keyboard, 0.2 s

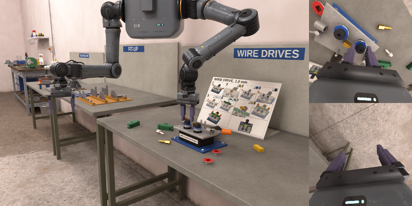R -471 305 1250, 0 100 -4, -92 -2 -40, 94. L 153 324 1151, 0 100 0, -89 -1 45, 33. Base. Camera 442, 0 21 98, 100 1 0

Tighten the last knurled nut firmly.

L> q25
